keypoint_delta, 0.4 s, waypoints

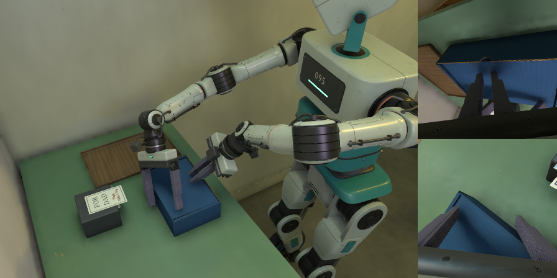R -135 833 717, 14 83 -54, -77 44 47, 110. L -48 808 810, -61 78 15, 24 36 -90, 15. Base. Camera 895, 0 63 78, 100 0 0

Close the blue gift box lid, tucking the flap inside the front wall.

R494487505496502502505499500 L498486500503503495501501503 B500500500
